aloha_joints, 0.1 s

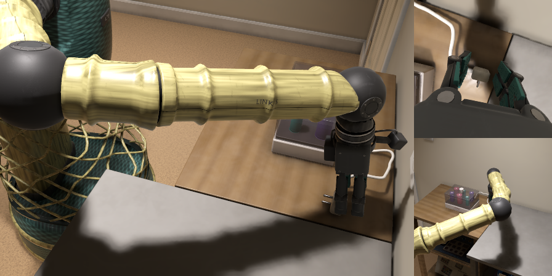R joints 116 54 57 87 -80 -71 -145, 856 -454 49, 19 -2 -98, -12 -99 0, 58. Torso joints 476. Camera 685 -1052 700, -13 72 -68, 98 20 2
[2.031, 0.950, 0.988, 1.510, -1.399, -1.238, -2.532, 0.52, 0.476]

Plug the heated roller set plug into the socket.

[2.032, 0.950, 0.988, 1.510, -1.398, -1.238, -2.532, 0.33, 0.476]
